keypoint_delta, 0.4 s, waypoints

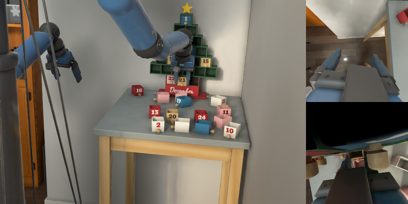R 142 413 1660, 7 88 46, 99 0 -15, 40. L -336 396 1578, 19 87 46, 92 0 -38, 94. Base. Camera 1259, 1 30 95, 100 -4 0

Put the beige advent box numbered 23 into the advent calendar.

R500500500484501503516501498 L500500500500500500500500500 B500500500
